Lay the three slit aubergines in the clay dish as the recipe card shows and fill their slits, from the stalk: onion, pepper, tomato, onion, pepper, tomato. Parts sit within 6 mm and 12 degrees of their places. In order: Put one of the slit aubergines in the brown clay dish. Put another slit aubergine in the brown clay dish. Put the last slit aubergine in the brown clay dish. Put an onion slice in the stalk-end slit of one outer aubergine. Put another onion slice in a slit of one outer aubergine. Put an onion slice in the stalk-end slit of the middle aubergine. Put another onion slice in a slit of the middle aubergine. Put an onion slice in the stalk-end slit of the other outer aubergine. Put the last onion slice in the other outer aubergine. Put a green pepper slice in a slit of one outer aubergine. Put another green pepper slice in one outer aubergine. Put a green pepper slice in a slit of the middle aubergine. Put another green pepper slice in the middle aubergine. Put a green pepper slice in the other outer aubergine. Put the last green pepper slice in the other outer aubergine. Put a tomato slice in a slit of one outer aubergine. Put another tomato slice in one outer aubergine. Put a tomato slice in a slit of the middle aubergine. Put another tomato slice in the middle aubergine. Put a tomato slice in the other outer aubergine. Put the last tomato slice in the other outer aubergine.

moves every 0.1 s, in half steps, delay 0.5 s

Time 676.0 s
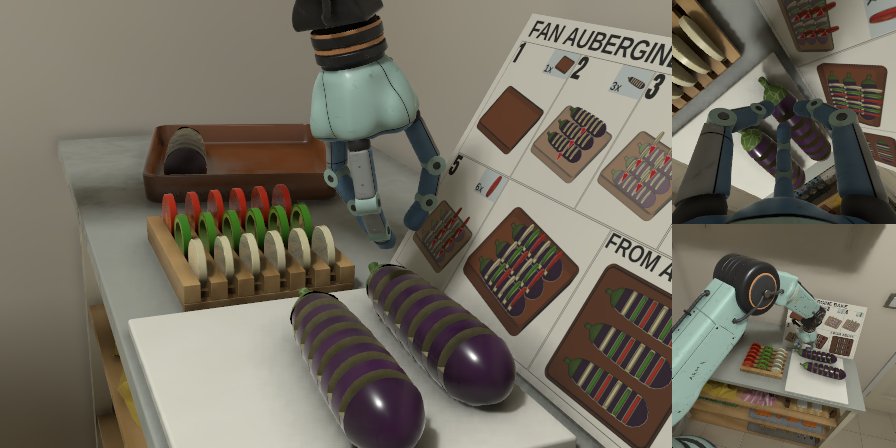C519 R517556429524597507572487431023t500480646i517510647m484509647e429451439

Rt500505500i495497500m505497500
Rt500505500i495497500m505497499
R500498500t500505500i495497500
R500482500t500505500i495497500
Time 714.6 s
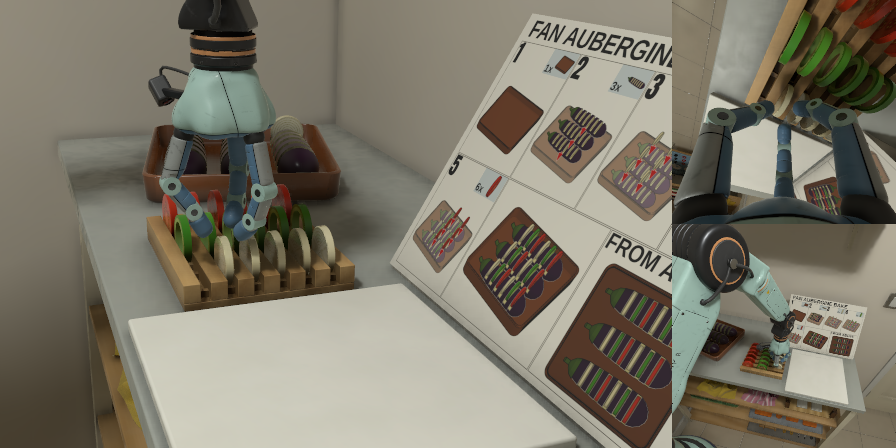C519 R478564444500600500593500537026t500479646i518510646m482511646e419440449

R500500500t500504500i496498500m504497500
Rt500499500i501500500m504497500
Ri501500500m504497500
Rm505496500
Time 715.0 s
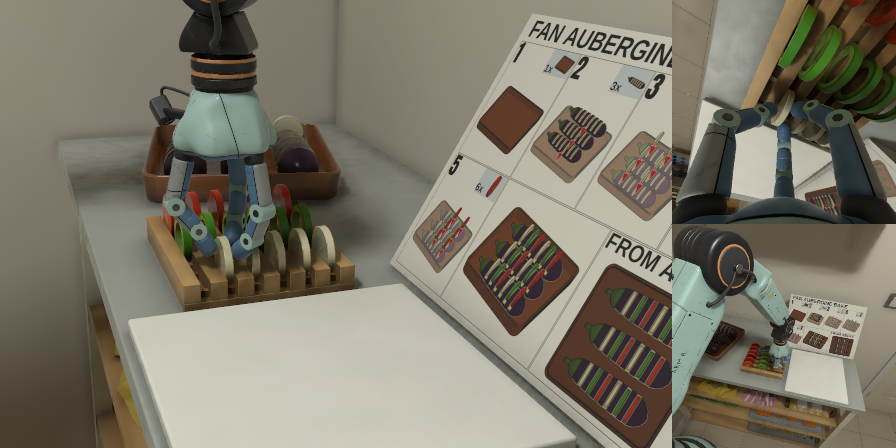C519 R478567444500600500593500537016t500484646i514508646m486508646e421441449

Rt500504499i497498499m502498498
Rt500508497i492495496m505496496
Rt500511496i488493494m509494493
R500498500m510493493
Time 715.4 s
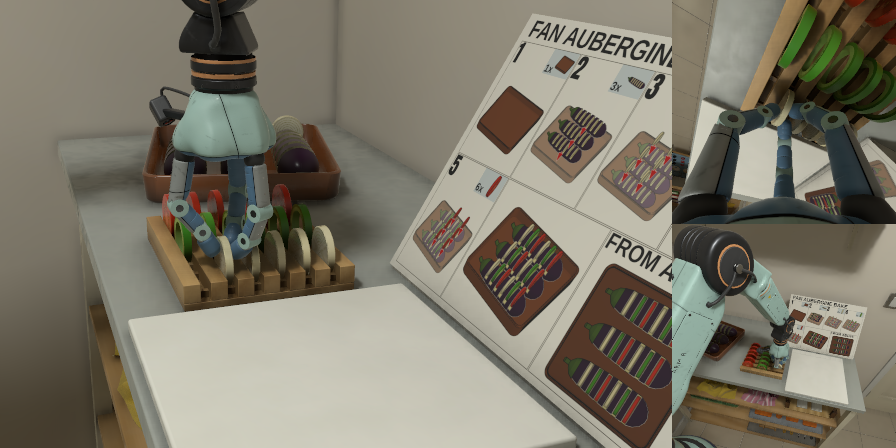C519 R478567444500600500593500537012t500485647i512508647m490507647e421441449

R500490500t500509496i494495496
R500478500m507492495
R500454500i494494496m507493495
R500434502
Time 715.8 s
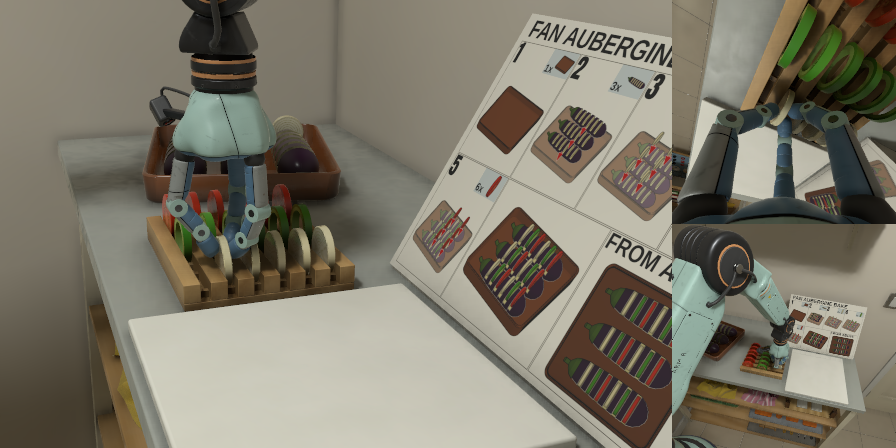C519 R478567444500600500593500537007t500486646i509506645m492506646e421441449

R502428518500494500500
R505436538500486500500
R508458567500474502500
R512480593498466502500
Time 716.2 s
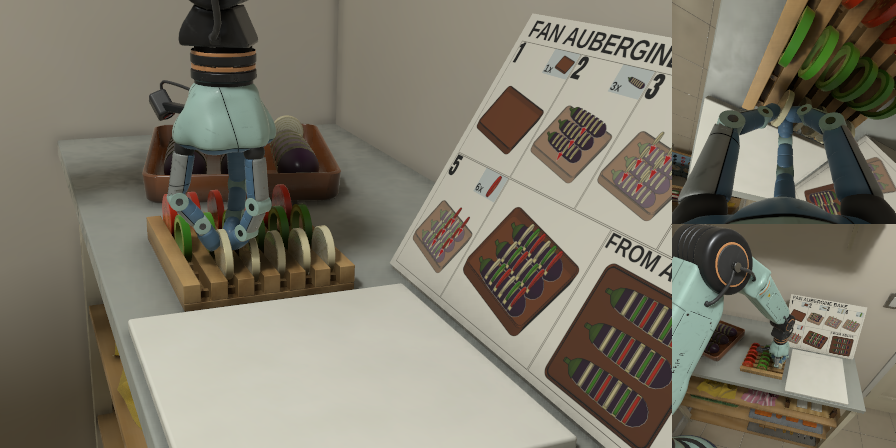C519 R478564444500600500593500537005t500487646i507506645m494506645e418438449

R511494607498460502500
R512500609500460502500
R512502609500460502500
R511502607498460502500
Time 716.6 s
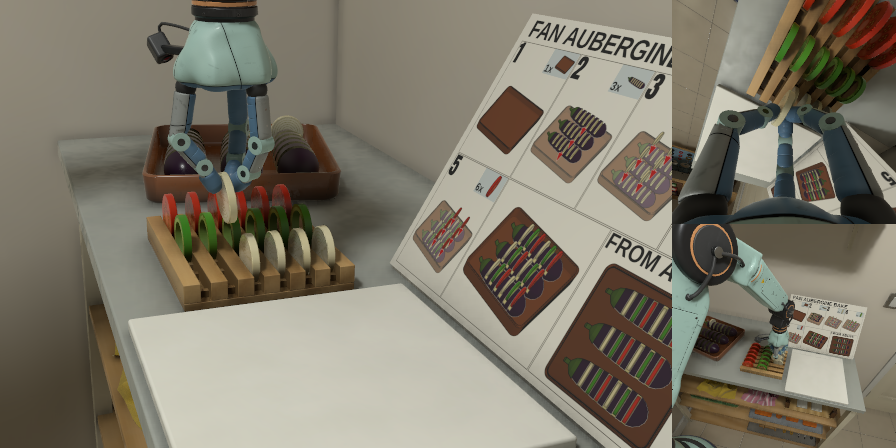C519 R479550449500600500590500544004t500487646i507506645m494506645e411433452

R511500607498460502500
R509500608500460502500
R509500608500460502500
R511500607500460500500
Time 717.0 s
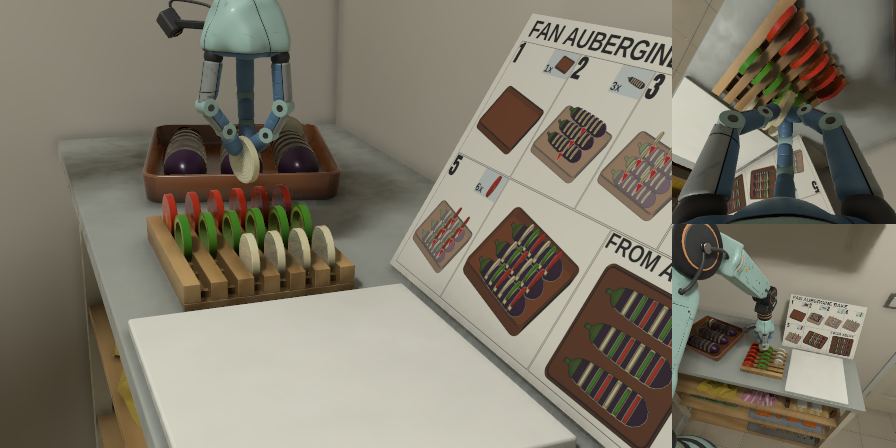C519 R481548473499600498573502568004t500487646i507506645m494506645e413436462

R511502607498460500500
R511502607498460500500
R511502607500460500500
R509500608500460500500
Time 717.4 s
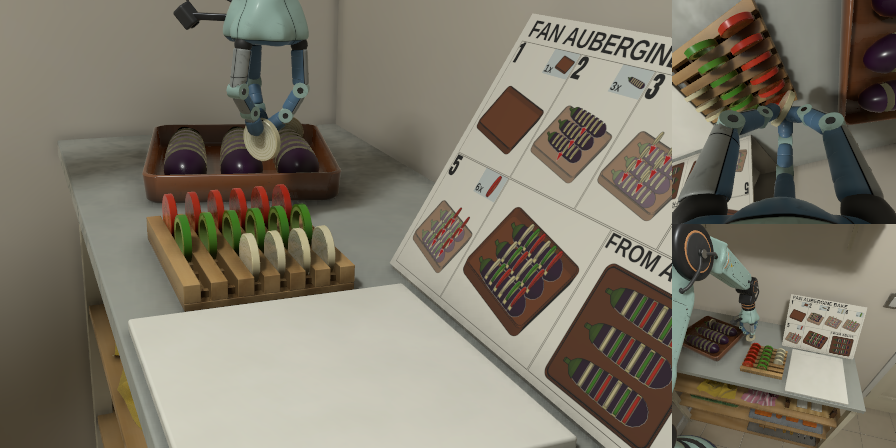C519 R483548496498600496549504587004t500487646i507506645m494506645e417441473

R509502608498460500500
R511504603498462500500
R509516590500466500500
R506524568500472498500
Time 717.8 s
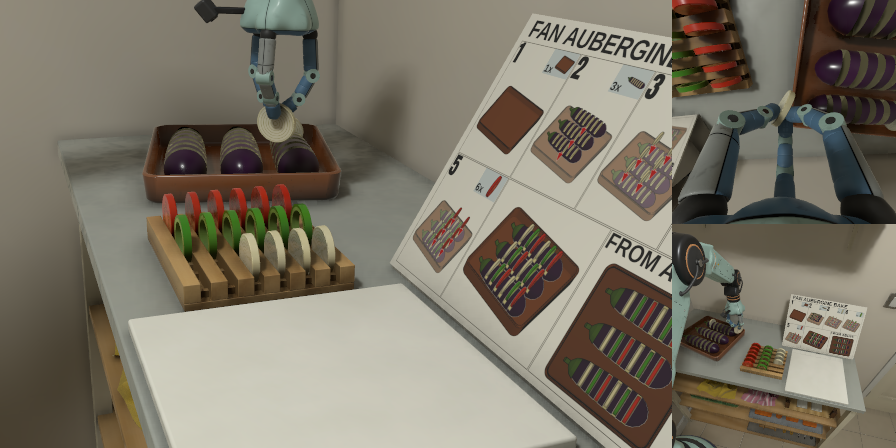C519 R486548520499600494520506598004t500487646i507506645m494506645e420450485

R503520538500484498500
R502512514
hold
hold
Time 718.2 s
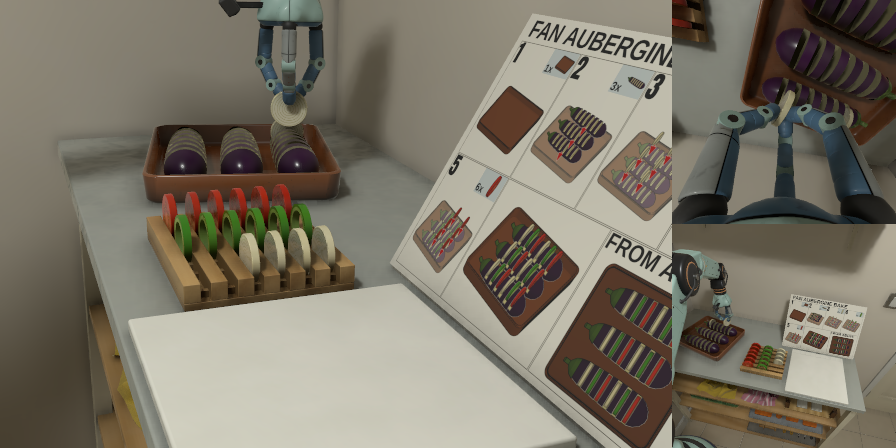C519 R488549542500600492491508599004t500487646i507506645m494506645e422465498

hold
hold
hold
R500508498498500500500
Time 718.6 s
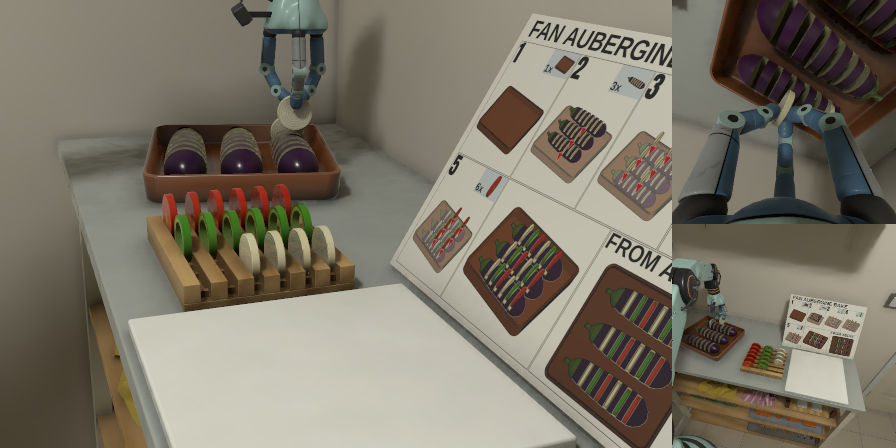C519 R488552550501600491481509598004t500487646i507506645m494506645e423470501

R498514498
R498520500498500500500
R500522500
R500526500
R500530500
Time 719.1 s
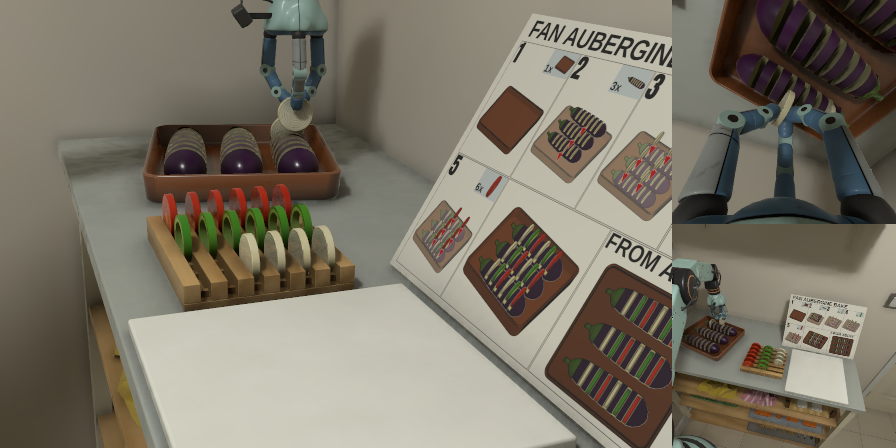C519 R489552549502600492481509598004t500487646i507506645m494506645e423470501

R500526500
R500520500i494495496m507494495
R500514502t500505497i497497498m503496497
R500508502t500499499i504501501m495500500
